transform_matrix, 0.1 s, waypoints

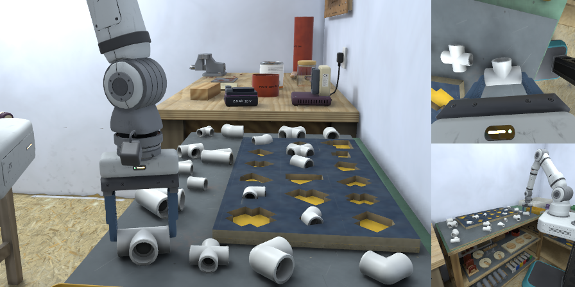R 399 -211 51, 0 0 -100, -100 2 0, 77. Base. Camera 404 -880 349, 16 96 -24, 99 -16 -1
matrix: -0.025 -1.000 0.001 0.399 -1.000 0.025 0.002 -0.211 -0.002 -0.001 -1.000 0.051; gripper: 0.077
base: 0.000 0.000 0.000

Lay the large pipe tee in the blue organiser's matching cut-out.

matrix: -0.026 -1.000 -0.003 0.400 -1.000 0.026 0.001 -0.211 -0.001 0.003 -1.000 0.075; gripper: 0.067
